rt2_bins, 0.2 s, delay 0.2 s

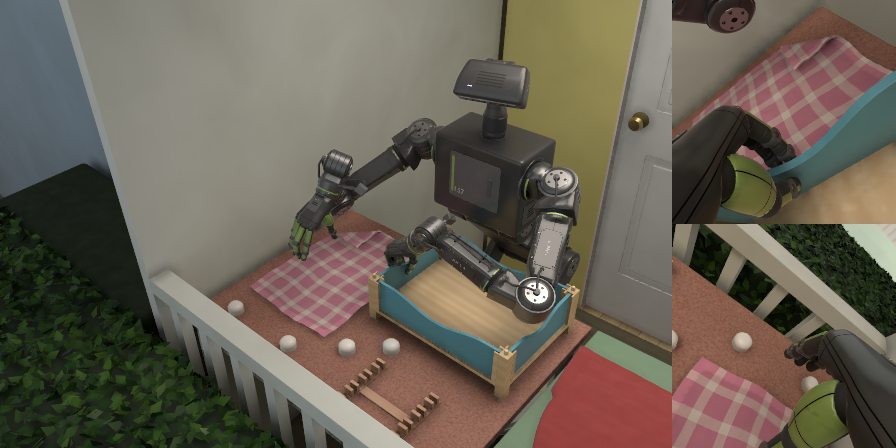R 507 -197 220, 0 0 -100, 100 0 0, 96, tips 15 -12 123, 21 106 124, 4 106 125, -13 107 122, -28 104 102. L 318 -62 97, -5 -3 -100, 0 100 -3, 3, tips 16 -37 124, 24 -55 125, 6 -55 125, -11 -43 55, -22 -41 51. Base. Camera 1407 888 1281, -54 -61 -58, -71 70 -6

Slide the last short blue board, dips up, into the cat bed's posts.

0 128 128 128 128 128 128 0 128 128 128 128 128 128 128 128 128 128 128 128 128 128 128 128 128 139 128 128 128 196 128 136 129 129 119 128 129 120 128 128 129 130 128 129 129 128 128 128
